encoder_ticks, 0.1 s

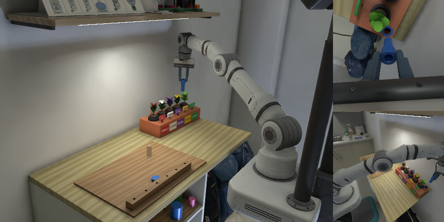R joints 26 58 29 -2 90 36, 720 -336 221, 5 -7 -100, 88 47 1, 26. Torso joints 488. Base. Camera -215 1119 665, 55 -76 -35, -80 -59 3
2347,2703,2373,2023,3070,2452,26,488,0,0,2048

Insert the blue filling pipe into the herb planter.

2349,2690,2460,2022,2995,2453,22,488,0,0,2048
